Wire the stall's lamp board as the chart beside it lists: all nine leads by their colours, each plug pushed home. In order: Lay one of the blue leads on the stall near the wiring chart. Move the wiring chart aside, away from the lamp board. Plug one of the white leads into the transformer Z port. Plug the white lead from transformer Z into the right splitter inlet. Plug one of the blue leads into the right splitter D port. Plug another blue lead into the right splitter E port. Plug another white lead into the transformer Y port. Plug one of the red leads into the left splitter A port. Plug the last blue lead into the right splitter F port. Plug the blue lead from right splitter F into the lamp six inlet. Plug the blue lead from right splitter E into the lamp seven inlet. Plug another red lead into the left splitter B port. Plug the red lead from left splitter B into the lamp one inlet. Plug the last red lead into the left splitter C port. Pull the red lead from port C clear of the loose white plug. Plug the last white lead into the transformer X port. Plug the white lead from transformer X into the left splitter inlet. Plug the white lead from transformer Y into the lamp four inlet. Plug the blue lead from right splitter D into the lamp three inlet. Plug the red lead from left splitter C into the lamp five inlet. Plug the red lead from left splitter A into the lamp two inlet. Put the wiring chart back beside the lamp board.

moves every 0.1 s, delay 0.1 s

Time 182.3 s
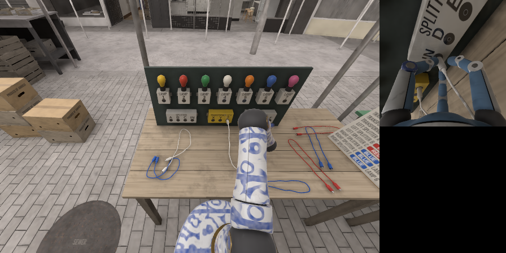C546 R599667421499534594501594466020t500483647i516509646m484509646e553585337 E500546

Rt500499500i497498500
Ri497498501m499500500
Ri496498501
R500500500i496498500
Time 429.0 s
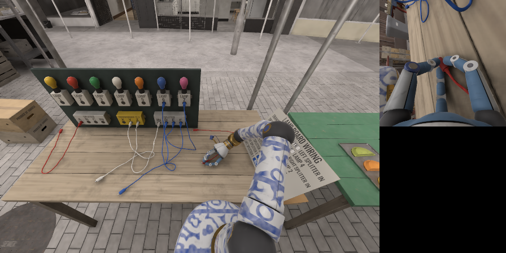C546 R525690364424556466551583523012t500486646i514502646m486503646e576594332 E500546

R500473500
R500463500
R500459500
R500459500
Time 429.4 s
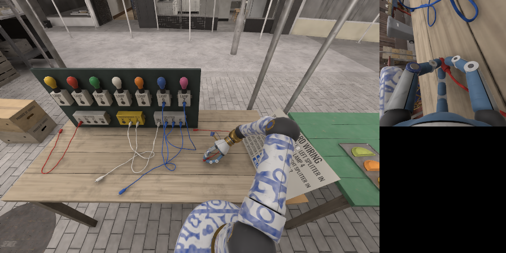C546 R525678364424556467551583523012t500489646i514505646m486505646e575583328 E500546

R500459500
R500462500e499478487
R500476500
R501491500
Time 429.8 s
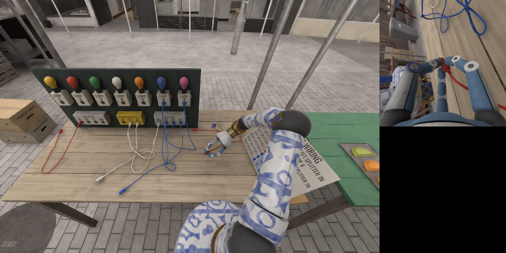C546 R525662364424557467552582523012t500489646i514505646m486505646e575574324 E500546

hold
hold
hold
R499498501499501501500
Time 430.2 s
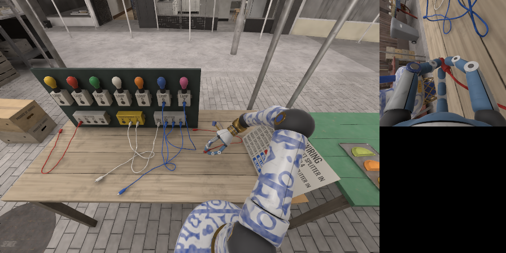C546 R525661364424556467551583523012t500489646i514505646m486505646e575574324 E500546

R499493505499503502500
R499486511499506503500e496496499
R498478516498510505500e493492499
R496470521498513507500e492489497
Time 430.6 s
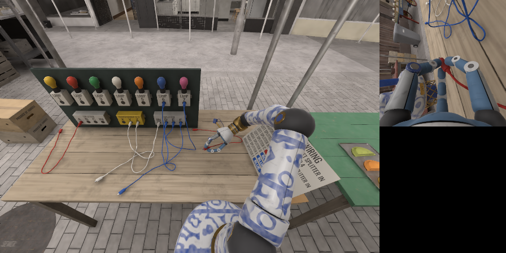C546 R524654369418551474548586515012t500489646i514505646m486505646e573572323 E500546

R496460524498516509500e491484493
R495450526498519510500e488478489
R494441527498523511500e484470483
R494432525499526512500e478462476
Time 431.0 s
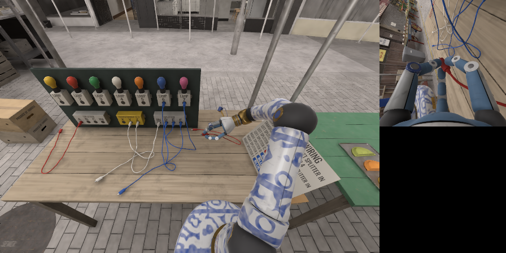C546 R522636380409540494540592503012t500489646i514505646m486505646e568563319 E500546

R494424521501527512500e472457468
R494420516502528512500e467455460
R496419511503528511500e463457453
R497418504504527510500m506500498e461461447
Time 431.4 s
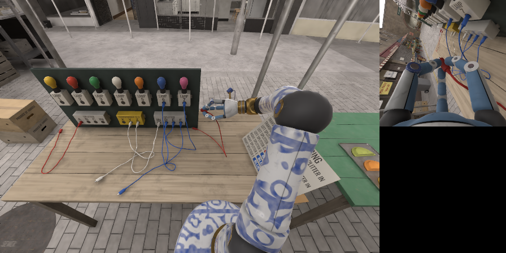C546 R520598388410523536522597492012t500489646i514505646m486506646e555545303 E500546

R499417498505525510500e463466440
R501416492506524509500i494499498e469472434
R505418487506522509500m505499498e479479430
R508422481506520508500e490486428
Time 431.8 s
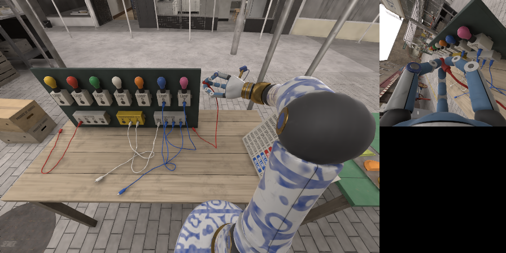C546 R521564385425508565507600495012t500489646i514505647m486506646e542533277 E500546

R512426477506518507500i494500498e501493430
R515430474506516506500e510499434
R518435472506513505500e516505440
R521440470506511505500i495499498e518509447
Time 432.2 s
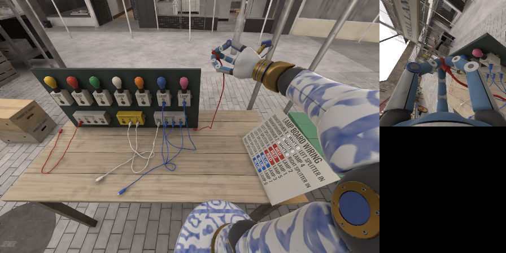C546 R527538376438497579499600502012t500489646i514506647m486506646e545532249 E500546

R524444468506510504500e518512453
R527448467506508504500e516512460
R529453467506506503500e514512468
R528462470505504503500e511510475
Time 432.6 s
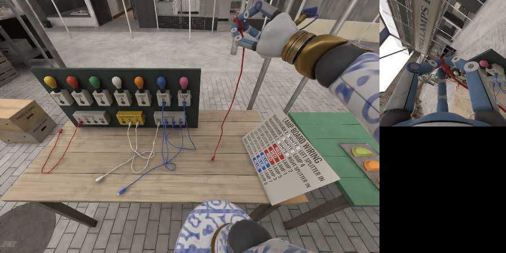C546 R539516363448487585493599511012t500489646i514506647m486506646e552537232 E500546

R524472476504502503500e508508483
R516483485e505505490
R507493494e503503496
R501498499
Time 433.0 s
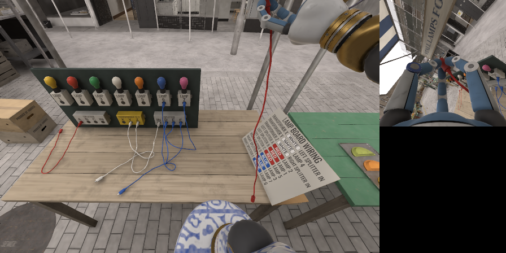C546 R546508355450483585491598515012t500489646i514506647m486506646e554539227 E500546

hold
R500500500500501500500
hold
hold
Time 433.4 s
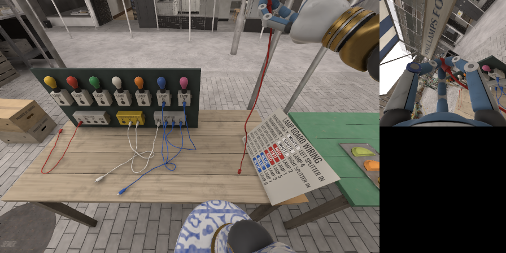C546 R546508355451483585491598515012t500489646i514506647m486506646e554540227 E500546

hold
hold
hold
hold
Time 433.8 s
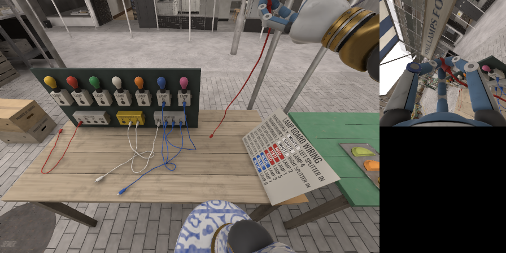C546 R546508355451483585491598515012t500489646i514506647m486506646e554540227 E500546

B499501500
B495504500
B488510500
B481517499
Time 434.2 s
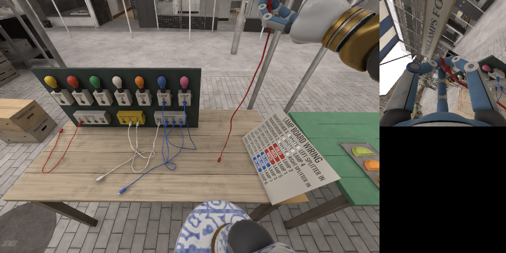C546 R546508355451483585491598515012t500489646i514506647m486506646e555540228 E500546

B475522499
B471525499
B469527499
B468528499
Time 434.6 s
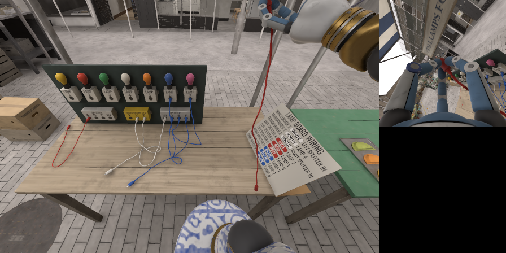C546 R546508355451483585491598515012t500489646i514506647m486506646e554540227 E500546

B469528499
B471525499
B476521499
B482516499
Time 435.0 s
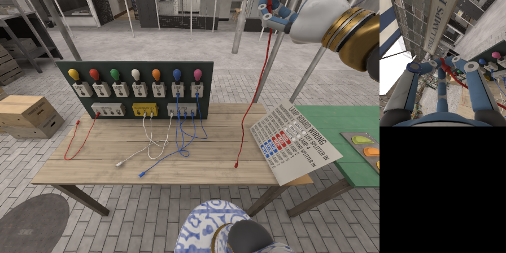C545 R546508355451483585491598515012t500489646i514506647m486506646e554540227 E500546

B489510499
hold
B500503500
B501507500
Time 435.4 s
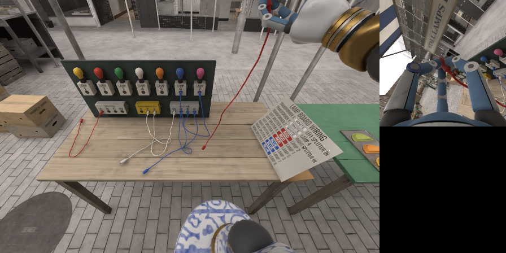C546 R546508355451483586491598515012t500489646i514506647m486506646e554540227 E500546

B501513500
B501517500
B501521500
B501526500
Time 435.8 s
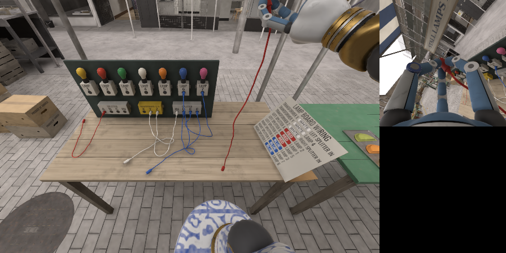C546 R546508355451483585491598515012t500489646i514506647m486506646e554540227 E500546

B502530500
B502534500
B502538500
B502542500
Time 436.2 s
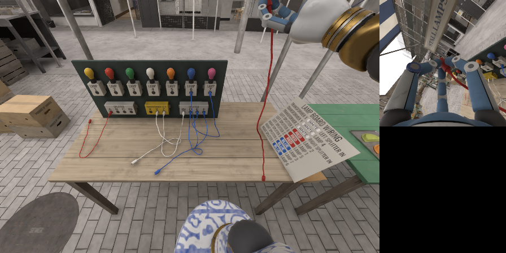C546 R546508355451483585491598515012t500489646i514506647m486506646e556540227 E500546

B502545500
B502547499
B503550499
B503553500
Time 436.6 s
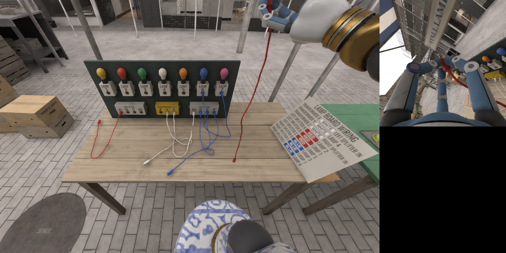C546 R546508355451483585491598515012t500489646i514506647m486506646e554540227 E500546

B503555500
B503556500
B503557500
B503558500
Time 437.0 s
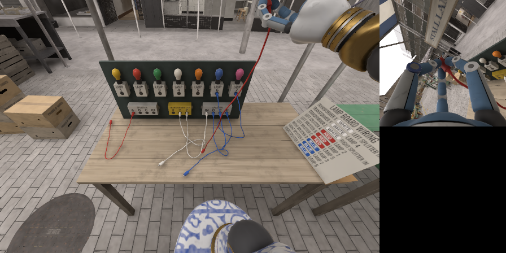C546 R546508355451483585491598515012t500489646i514506647m486506646e554540227 E500546

B503559499
B503559499
B503558500
B503557500
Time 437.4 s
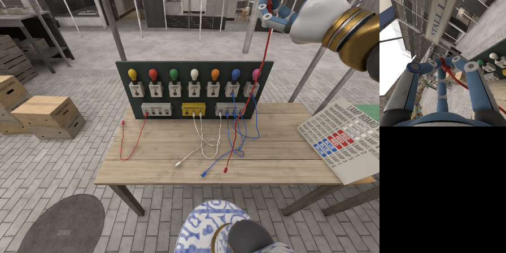C546 R546508355451483585491598515012t500489646i514506647m486506646e557540227 E500546

B502556500
B502555500
B503553500
B503551499
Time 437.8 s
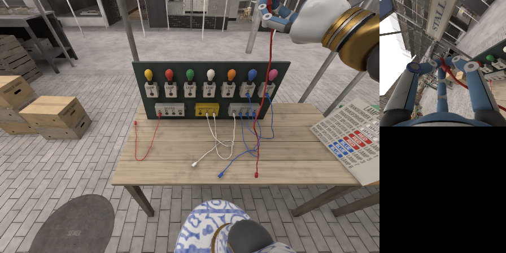C545 R546508355451483585491598515012t500489646i514506647m486506646e554540227 E500546

B502549499
B502546500
B502542500
B502538500
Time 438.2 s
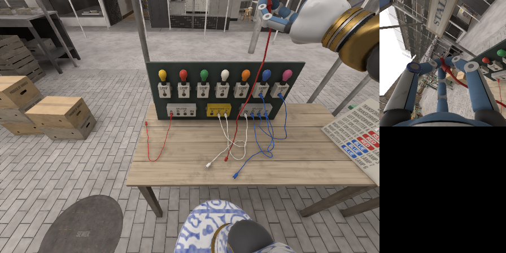C546 R546508355451483585491598515012t500489646i514506647m486506646e554539227 E500546

B502535500
B502532500
B502527500
B501523500
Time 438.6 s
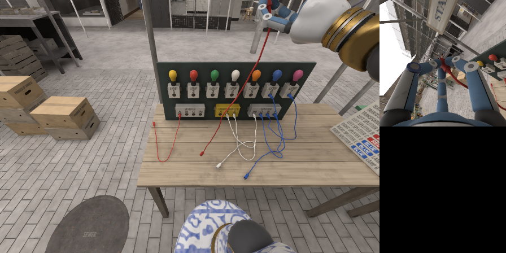C546 R546508355451483585491598515012t500489646i514506647m486506646e554539227 E500546

B501518500
B500514500
B500509500
hold
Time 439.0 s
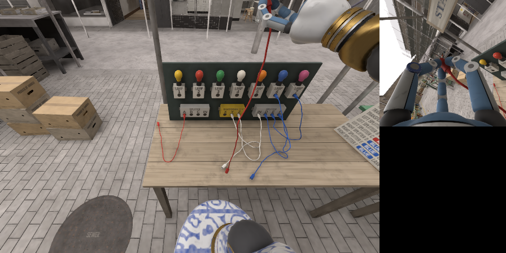C546 R546508355451483585491598515012t500489646i514506647m486506646e554539227 E500546

hold
hold
hold
hold
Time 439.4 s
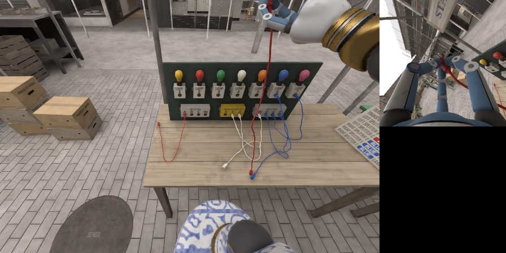C546 R546508355451483585491598515012t500489646i514506647m486506646e554540227 E500546

hold
hold
hold
hold
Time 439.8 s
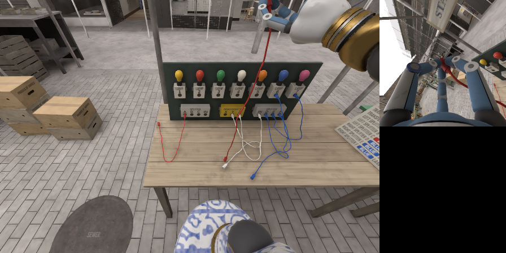C546 R546508355451483585491598515012t500489646i514506647m486506646e554540227 E500546

R494501503499498499500
R474505511497491497500
R443512521494481494500
R417521525491472491500e497485549
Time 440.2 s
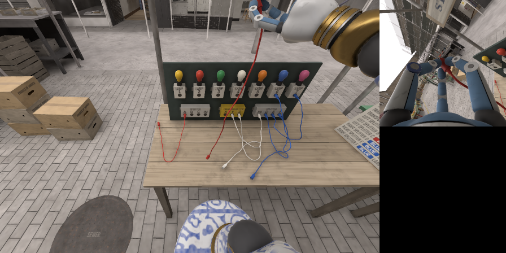C546 R530511361436491576495600508012t500489646i514506647m486506646e554537234 E500546

R405527519489469489500e493486555
R414527508490472490500e488489548
R442520500493480493500e488494532
R473510498497490497500
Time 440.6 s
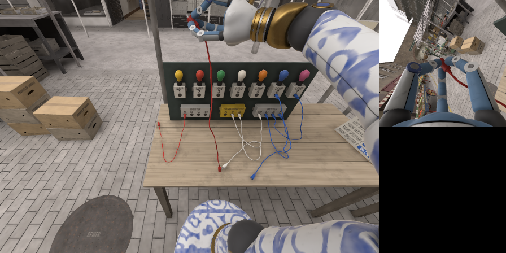C546 R501521364415508551507600496012t500489646i514506647m486506646e550532252 E500546

hold
hold
hold
hold
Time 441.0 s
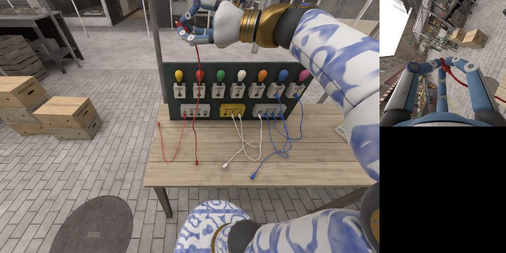C546 R499522363413508549507600496012t500489646i514506647m486506646e549532253 E500546

hold
R500502500
R499505501t500502499i494498497m506499497
R498506501i493498497
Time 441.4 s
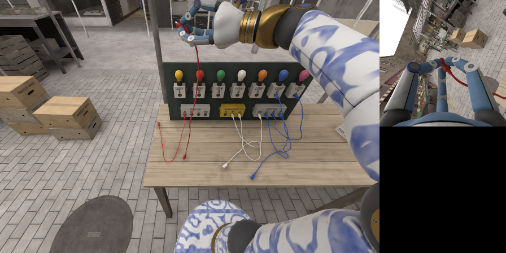C546 R499523364413508549507600496011t500489645i514506647m486506646e549532253 E500546

R498506501m507498497
R498505500500500499500m507498498
R498505500
R498506500
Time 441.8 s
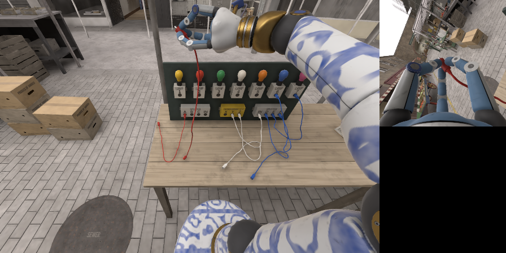C546 R498525364413509549508600496011t500490645i514506646m486506646e549532253 E500546

R498506501
R498505501
R498506501
R498506500
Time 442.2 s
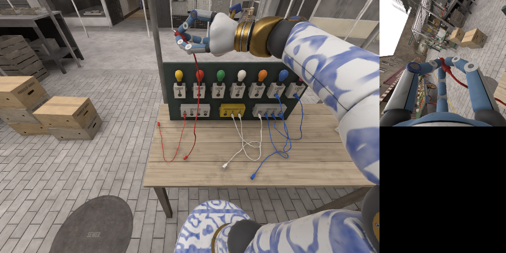C546 R497528364413509549508600496011t500490645i514506646m486506647e549532253 E500546

R497507501i493499497
R489516504
R481526507
R476531508t500501500
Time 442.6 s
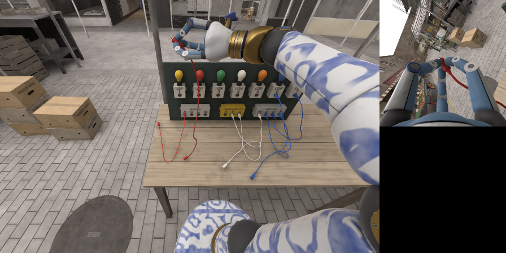C546 R492534366413509549508600496011t500490645i514506646m486506647e549532254 E500546

R476532508
R476532509
R475532509
R474537509
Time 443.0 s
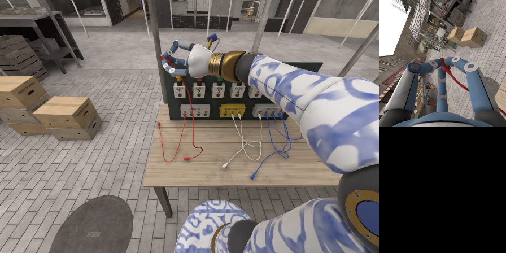C546 R482548369413509549508600496011t500490646i514506646m486506647e545532259 E500546

R474541509
R473543510m508499497
R472544510
R472544510
